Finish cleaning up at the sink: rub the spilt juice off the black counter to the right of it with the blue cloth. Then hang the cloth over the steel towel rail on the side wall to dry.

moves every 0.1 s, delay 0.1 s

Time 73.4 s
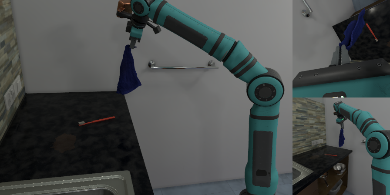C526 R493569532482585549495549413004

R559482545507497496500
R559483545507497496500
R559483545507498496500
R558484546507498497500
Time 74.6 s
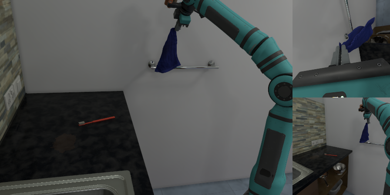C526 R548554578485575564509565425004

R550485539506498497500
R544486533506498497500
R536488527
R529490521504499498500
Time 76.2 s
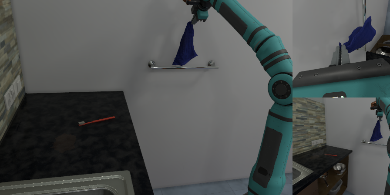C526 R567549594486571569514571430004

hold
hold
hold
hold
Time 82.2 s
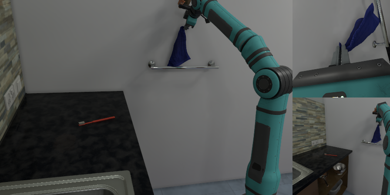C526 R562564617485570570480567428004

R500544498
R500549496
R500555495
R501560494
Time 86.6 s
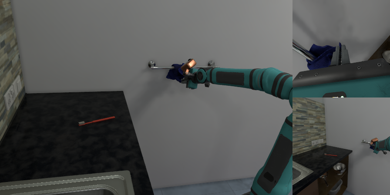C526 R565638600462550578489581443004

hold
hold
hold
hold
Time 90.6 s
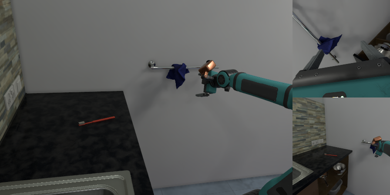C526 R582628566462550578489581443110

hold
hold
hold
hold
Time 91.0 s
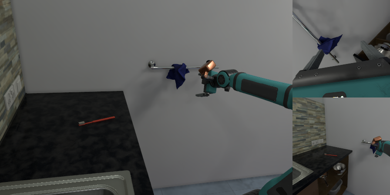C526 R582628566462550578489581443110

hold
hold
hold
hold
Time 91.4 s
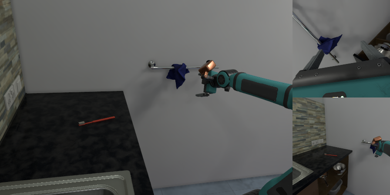C526 R582628566462550578489581443110

hold
hold
hold
hold
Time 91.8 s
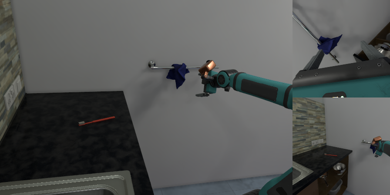C526 R582628566462550578489581443110

hold
hold
hold
hold
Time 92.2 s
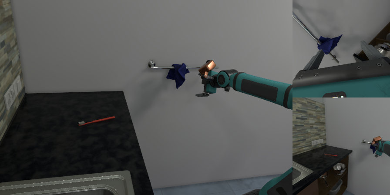C526 R582628566462550578489581443110

done
